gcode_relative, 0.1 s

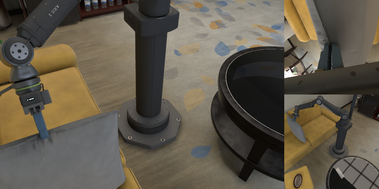R 546 -628 839, 55 -1 -83, -83 0 -55, 5. Camera 1043 -589 1381, -65 34 -68, 45 89 1

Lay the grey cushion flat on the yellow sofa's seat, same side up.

G91 G1 X-23.0 Y1.8 Z-7.0 A0.1 B0.8 C0.0 S0.0
